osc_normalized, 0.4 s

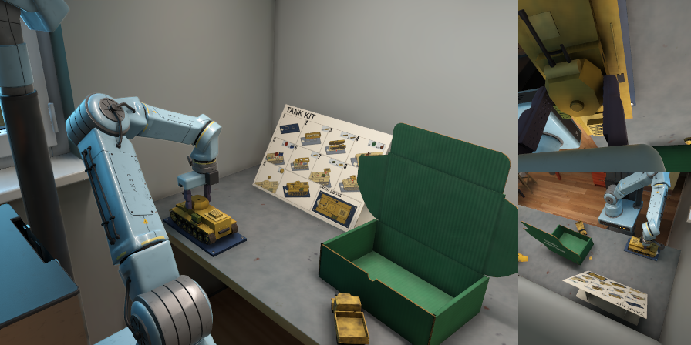R 404 371 89, -1 0 -100, 100 0 -1, 52. Camera -233 -529 663, 62 67 -41, 73 -68 1

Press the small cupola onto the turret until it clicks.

[0.006, -0.007, 0.083, -0.002, 0.002, -0.027, -0.45]
